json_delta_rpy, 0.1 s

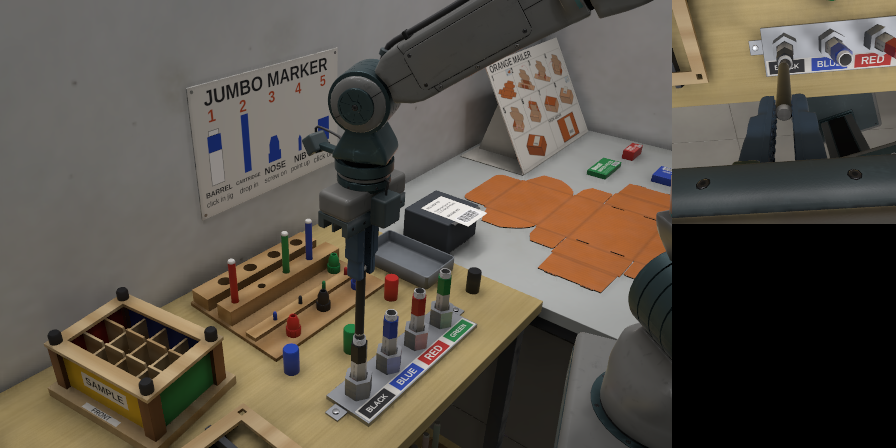R 444 54 219, 0 0 -100, -30 -95 0, 12. Camera 204 667 652, 36 -79 -49, -91 -41 0

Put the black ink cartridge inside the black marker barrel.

{"arm": {"position": {"x": 0.2, "y": -0.6, "z": -2.6}, "rotation": {"roll": -0.1, "pitch": 0.2, "yaw": 0.0}, "grip": 0.08}}
